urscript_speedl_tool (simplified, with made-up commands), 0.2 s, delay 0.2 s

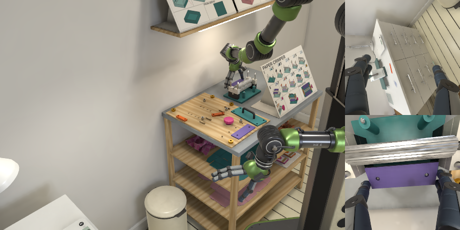R 337 930 1860, 1 100 0, -73 1 -68, 126, tips 0 -78 144, 12 77 146, -12 77 146. L 153 838 856, -76 65 -1, 65 76 1, 126, tips 0 75 145, 12 -74 147, -12 -74 147. Base. Camera 996, -3 52 85, 100 6 0

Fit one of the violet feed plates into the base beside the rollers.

right: speedl(in_tool([0.004, -0.003, -0.158, 0.00, 0.00, 0.00]), a=5)
right: rq_move(0)
right: set_thumb([0.000, -0.043, -0.028])
right: set_index([0.000, 0.033, -0.022])
right: set_middle([0.000, 0.033, -0.022])
left: speedl(in_tool([0.000, 0.000, 0.000, 0.00, 0.00, 0.00]), a=5)
left: rq_move(0)
left: set_thumb([0.000, 0.000, 0.000])
left: set_index([0.000, 0.000, 0.000])
left: set_middle([0.000, 0.000, 0.000])
set_base([0.000, 0.000, 0.00])
